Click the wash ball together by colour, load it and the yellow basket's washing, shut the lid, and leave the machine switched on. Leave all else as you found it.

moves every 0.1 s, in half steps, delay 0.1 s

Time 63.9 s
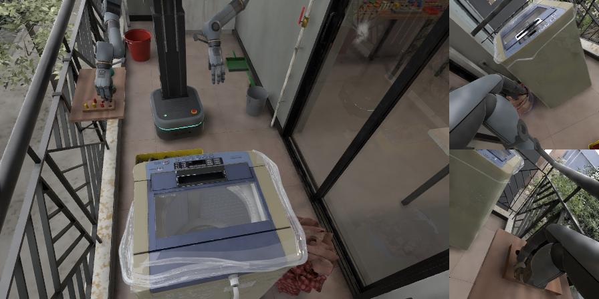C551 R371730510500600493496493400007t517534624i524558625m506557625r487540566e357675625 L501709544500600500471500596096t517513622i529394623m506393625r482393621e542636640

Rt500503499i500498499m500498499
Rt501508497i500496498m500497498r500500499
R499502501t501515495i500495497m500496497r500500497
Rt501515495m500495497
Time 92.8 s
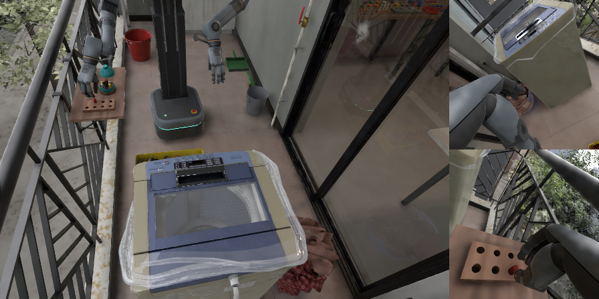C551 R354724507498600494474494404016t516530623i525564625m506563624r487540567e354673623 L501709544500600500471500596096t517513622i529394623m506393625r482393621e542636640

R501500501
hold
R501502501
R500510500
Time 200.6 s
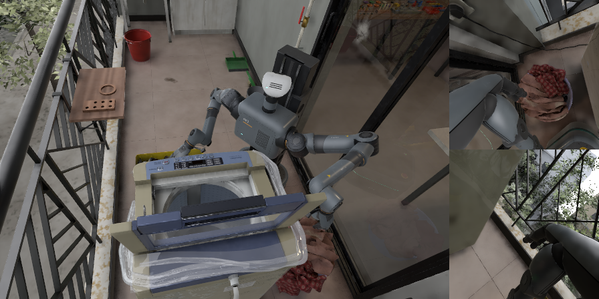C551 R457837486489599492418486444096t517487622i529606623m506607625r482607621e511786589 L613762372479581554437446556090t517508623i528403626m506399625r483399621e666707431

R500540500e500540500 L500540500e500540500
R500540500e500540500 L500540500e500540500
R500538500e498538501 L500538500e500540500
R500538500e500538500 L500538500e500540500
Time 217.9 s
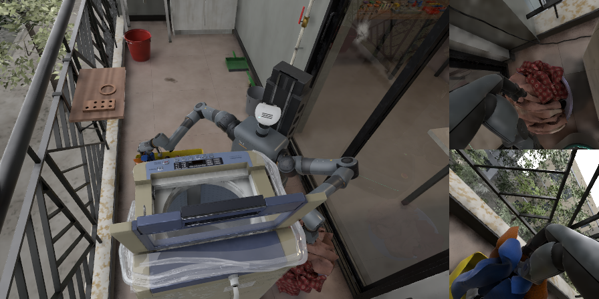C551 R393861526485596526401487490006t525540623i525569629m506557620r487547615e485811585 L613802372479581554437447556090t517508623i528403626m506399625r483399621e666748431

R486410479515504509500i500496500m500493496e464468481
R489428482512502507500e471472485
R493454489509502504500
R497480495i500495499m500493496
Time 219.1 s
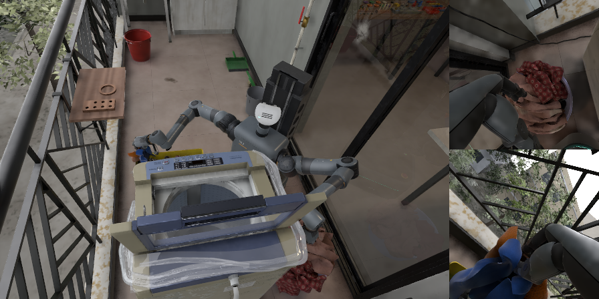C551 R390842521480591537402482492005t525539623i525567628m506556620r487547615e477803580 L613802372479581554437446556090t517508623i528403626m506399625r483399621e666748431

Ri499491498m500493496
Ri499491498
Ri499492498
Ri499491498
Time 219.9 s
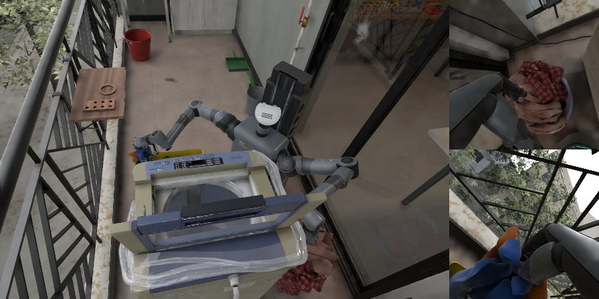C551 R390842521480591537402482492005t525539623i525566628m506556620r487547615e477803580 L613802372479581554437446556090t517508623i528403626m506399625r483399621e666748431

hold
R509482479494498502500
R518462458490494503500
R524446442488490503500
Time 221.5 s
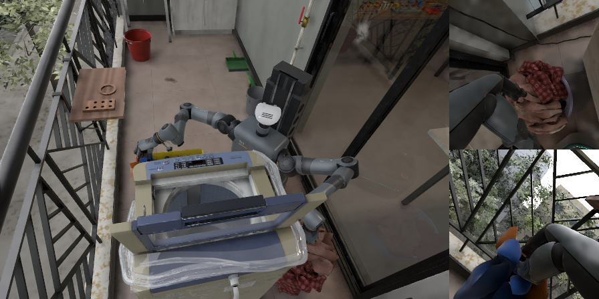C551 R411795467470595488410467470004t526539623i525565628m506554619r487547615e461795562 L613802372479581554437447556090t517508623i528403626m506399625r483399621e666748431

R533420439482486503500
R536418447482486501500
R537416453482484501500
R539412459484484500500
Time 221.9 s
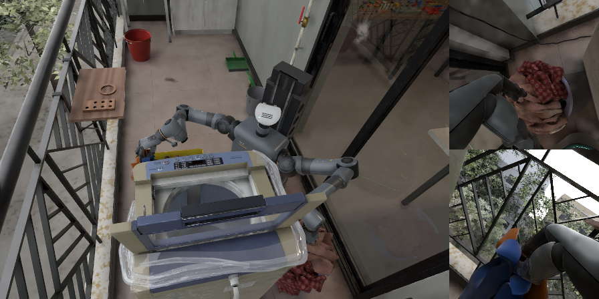C551 R419776454471591472414462465004t527539623i525565628m506554619r487547615e457791553 L613802372479581554437447556090t517508623i528403626m506399625r483399621e666748431

R538412463484484500500m500493496
R540408471484484500500e487470466
R541406477485484500500
R540406481485486498500
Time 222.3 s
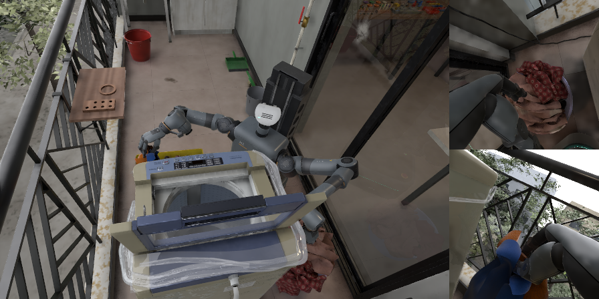C551 R427759447474588460418458460004t527539623i525565628m506554619r487547614e454787547 L613802372479581554437447556090t517508623i528403626m506399625r483399621e666748431

R541406483483486498500
R541406483483484498500m500493496
R541404485485484500500i499492498
R541404485485484500500
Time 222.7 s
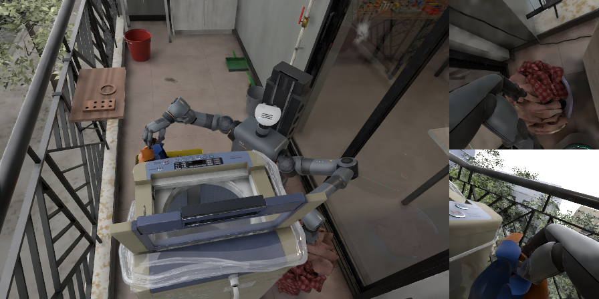C551 R437735442482583447423454456003t527539623i525564627m506553619r487547614e452778536 L613802372479581554437447556090t517508623i528403626m506399625r483399621e666748431

R541404485485484498500
R539406483485484498500i499492498m500493496
R539406483485486500500
R541404483484486500500
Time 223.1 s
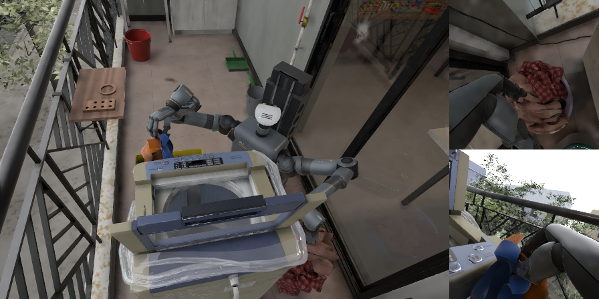C551 R445717439489577438427451452003t528538624i525564627m506552619r487546614e452771528 L613802372479581554437447556090t517508623i528403626m506399625r483399621e666748431

R541406485483484498500e511452462
R541406485483484498500
R541406485483486498500m500493496 L500500500
R540406481485486500500i499492498
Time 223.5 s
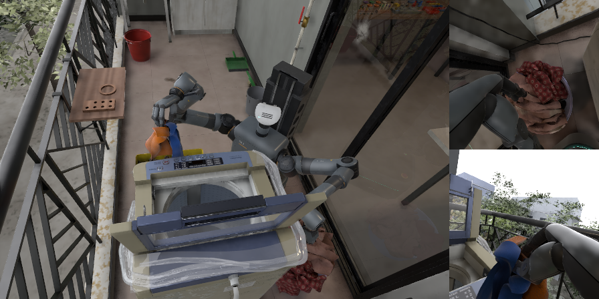C551 R454696435497569428432446450003t528538624i525564627m506552619r487546614e454760518 L613802372479581554437447556090t517508623i528403626m506399625r483399621e666748431

R542406478485484500500
R547412473485484500500
R552422463487484499500
R559438449491486498500m500493496
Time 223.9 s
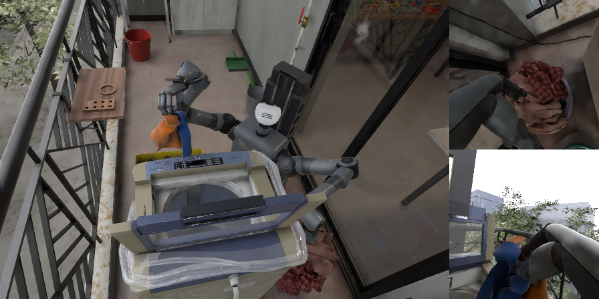C551 R465676429507562422438442448002t528538624i525563627m506551618r487546614e461748508 L613802372479581554437447556090t517508623i528403626m506399625r483399621e666748431

R563456435496486499500
R564484423502488499500
R561510418506490500500m500493495
R554530417509492502500
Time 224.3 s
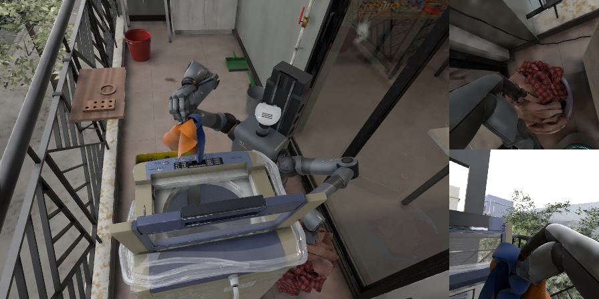C551 R480670412516563424444442441002t528538624i525563627m506551618r487546614e472738495 L613802372479581554437447556090t517508623i528403626m506399625r483399621e666748431

R549542421509494502500e520502466
R547548421511494501500
R545550422513494501500
R547552421513496503500
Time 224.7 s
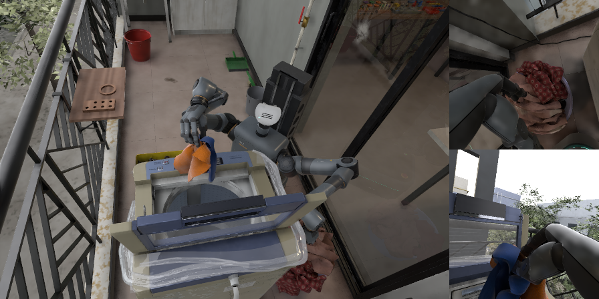C551 R490679396518569430447447434002t528537624i525563627m506550618r487546614e476739489 L613802372479581554437447556090t517508623i528403626m506399625r483399621e666748431

R548554423513496503500
R543556428511496501500
R537560436509496502500
R527566447506498500500i499493498
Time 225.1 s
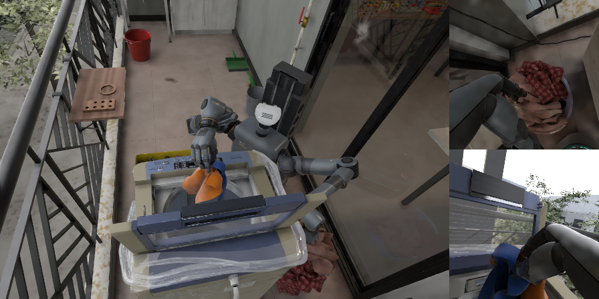C551 R500691380519575437450452428002t528537624i525562627m506550617r487547614e483740480 L613802372479581554437447556090t517508623i528403626m506399625r483399621e666748431

R520572457504498501500
R514576467e477542492
R510574475i499492498
R507566481
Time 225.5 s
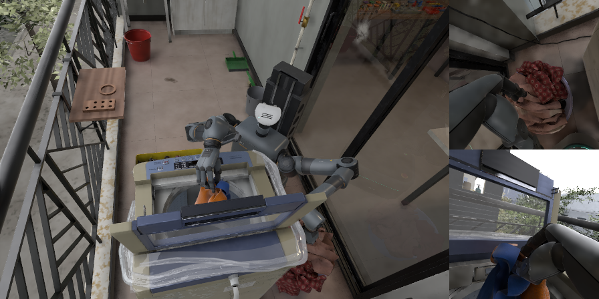C551 R504709371519577439451454426002t528537624i525562627m506550617r487547614e480750475 L613802372479581554437446556090t517508623i528403626m506399625r483399621e666748431

R506556484
R504530491
R501508498
hold
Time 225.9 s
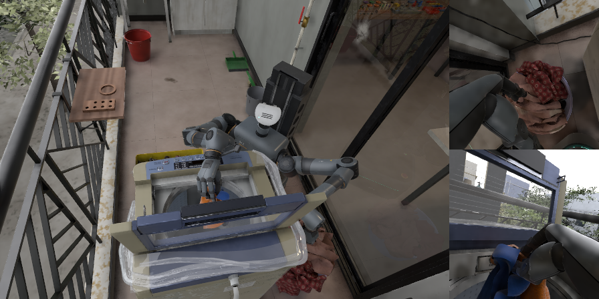C551 R505717368519577439451454426002t528537624i525562627m506550617r487547614e478755474 L613802372479581554437446556090t517508623i528403626m506399625r483399621e666748431

hold
hold
hold
hold
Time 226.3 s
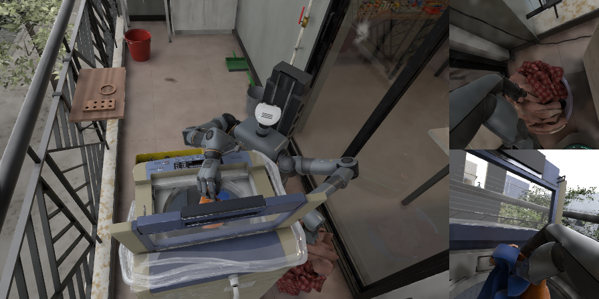C551 R505717368520577439451454426002t528537624i525562627m506550617r487547614e478755474 L613802372479581554437446556090t517508623i528403626m506399625r483399621e666748431

R499498502
hold
hold
hold
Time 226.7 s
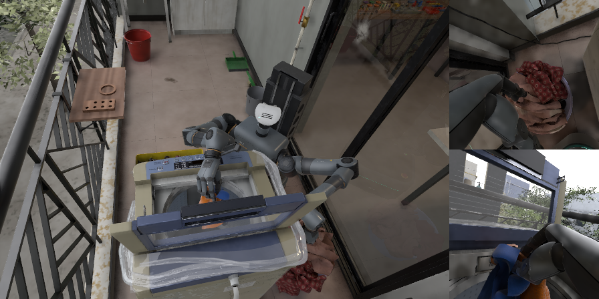C551 R505716369520577439451454426002t528537624i525562627m506550617r487546614e478755475 L613802372479581554437446556090t517508623i528403626m506399625r483399621e666748431

hold
hold
hold
hold
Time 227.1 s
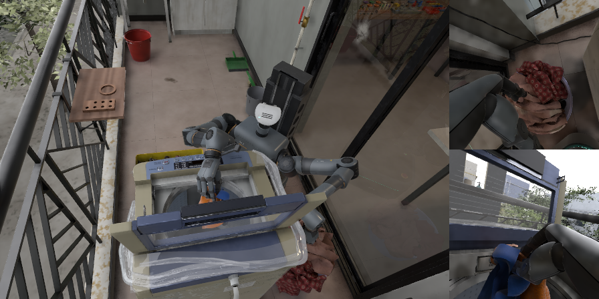C551 R505716369520577439451454426002t528537624i525562627m506550617r487547614e478755475 L613802372479581554437446556090t517508623i528403626m506399625r483399621e666748431

hold
Rt496503499i500500499m500501502r500505503
Rt494491500i500504500m500507504r499507504
Rt493484502i501509501m500507504r499507504
Rt494481502i501509501m500508504r499508503
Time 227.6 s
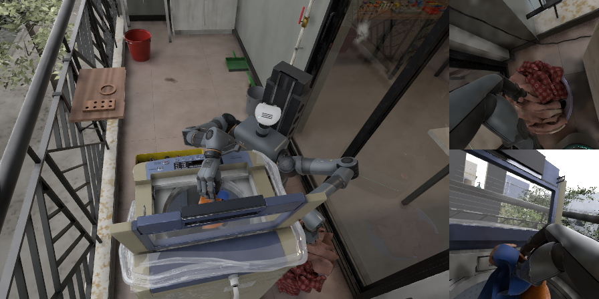C551 R505716369520577439451454426014t524530624i525566627m506555621r487553618e478755475 L613802372479581554437446556090t517508623i528403626m506399625r483399621e666748431

Rt496480501i501509501m500508503r499508503
Rt497480500i501509501m500508504r499508503
Rt498481499i501509500m500508503r499508503
Rt498485499i501509500m500508503r499508502
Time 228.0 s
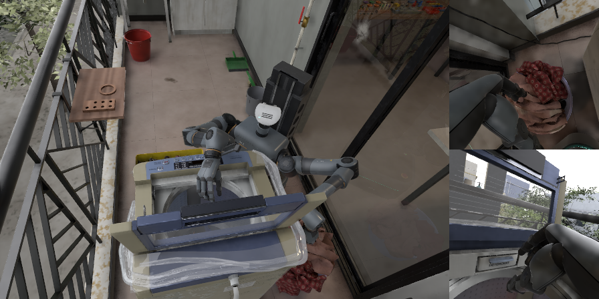C551 R505716369520577439451454426044t520509626i526577628m506563625r486561621e478755475 L613802372479581554437446556090t517508623i528403626m506399625r483399621e666748431

Rt499487498i501509500m500509503r499508502
Rt498487497i501509499m500509502r499508502
Rt499490497i501509499m500509502r499509502
Ri501507499m500508501r499509501
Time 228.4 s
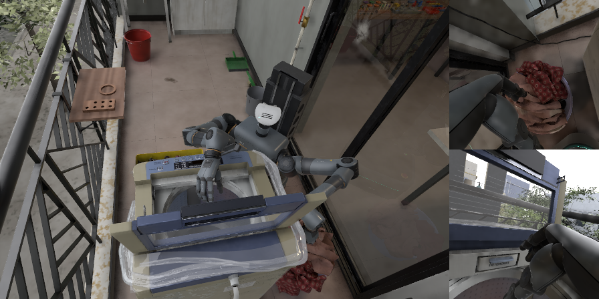C551 R505716369520577439451454426074t517490623i527587628m506575628r485572624e478755475 L613802372479581554437446556090t517508623i528403626m506399625r483399621e666748431

Ri500505499m500508501r499509501
Ri501506499m500507501r499509501
Ri501507498m500507500r499509500
Ri501509498m500506500r499509500
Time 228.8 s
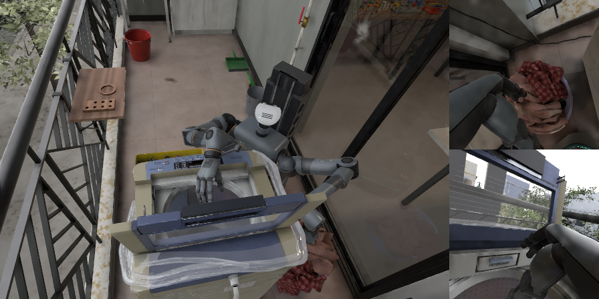C551 R505716369520577439451454426085t517487622i528594627m506583629r484582625e478755475 L613802372479581554437446556090t517508623i528403626m506399625r483399621e666748431

Rm500506499r499509500
Rm500506499r499509499
Ri501506498m500506499r499509499
Ri501506498m500506499r499507499
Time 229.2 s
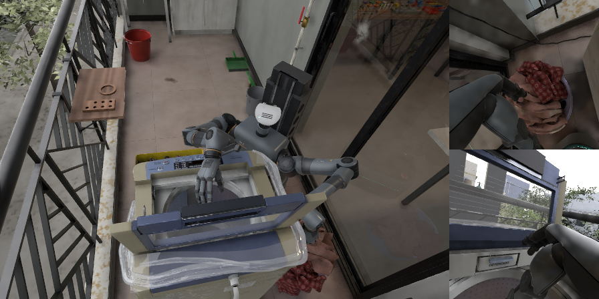C551 R505716369520577439451454426092t517487622i529601625m506592628r483594625e478755475 L613802372479581554437446556090t517508623i528403626m506399625r483399621e666748431

R497498505499500498500m500506499r499507498
R484492527i500503499m500506499r499506498
R466486552497502497500m500506499r499506498
R451482573496502493500m500506498r499506498
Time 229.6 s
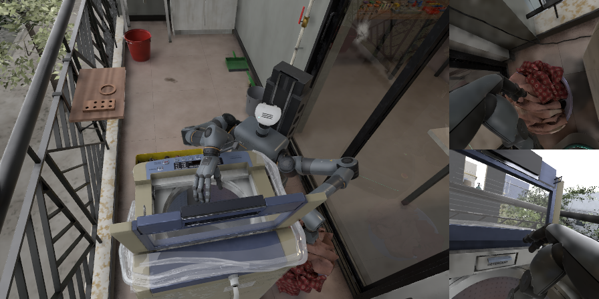C551 R501715374520576438450454427096t517487622i529606623m506599627r482602623e474757478 L613802372479581554437446556090t517508623i528403626m506399625r483399621e666748431

R444480585496502493500m500506498e448516555
R441478590497502495500m500506498
R443478590497502495500m500505499
R441486588496502493500
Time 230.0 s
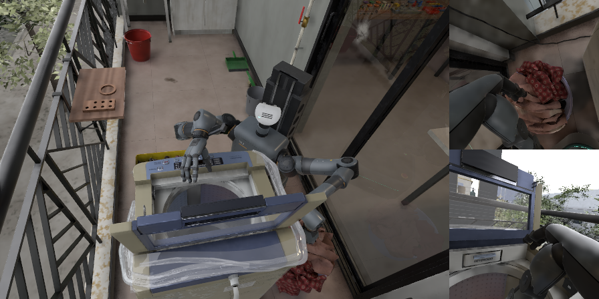C551 R489710394523572435446454430096t517487622i529606623m506606625r482606621e463760490 L613802372479581554437446556090t517508623i528403626m506399625r483399621e666748431

R436494587498502492500
R434504586498502494500
R433512582500502494500
R429524577502502493500
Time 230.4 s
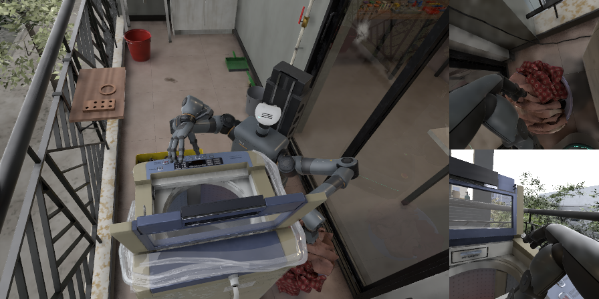C551 R477710410525570433443455432096t517487622i529606623m506607625r482607621e457765500 L613802372479581554437446556090t517508623i528403626m506399625r483399621e666748431

R428532573505502495500e477538568
R427540569505502495500
R431546566505504497500
R430554564507504496500
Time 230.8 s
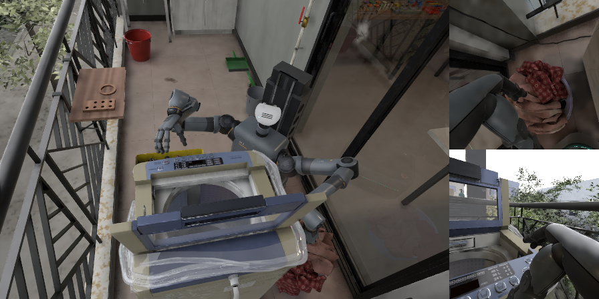C551 R459719428527570434439459432096t517487622i529606623m506607625r482607621e451777518 L613802372479581554437446556090t517508623i528403626m506399625r483399621e666748431

R434560561507504496500
R437564560507504496500
R441566557507504496500
R447570556508504498500
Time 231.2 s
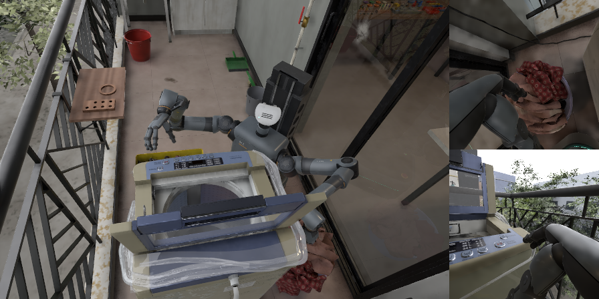C551 R445733442527572436436464432096t517487622i529606623m506607625r482607621e451789530 L613802372479581554437446556090t517508623i528403626m506399625r483399621e666748431

R451576557508506498500
R455580556510506497500
R458584553510506497500
R463588549510506499500
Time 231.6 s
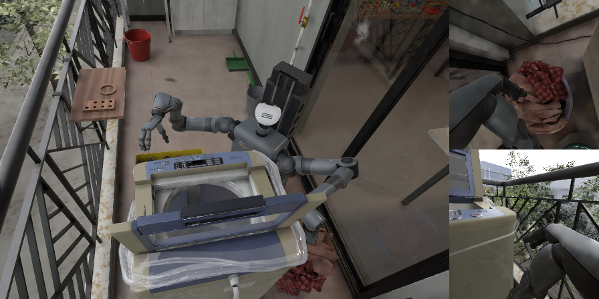C551 R436748453526575439433469433096t517487622i529606623m506607625r482607621e454799538 L613802372479581554437446556090t517508623i528403626m506399625r483399621e666748431

R467588548510506499500
R468588550510506499500
R468590550510508499500
R467588548508508498500
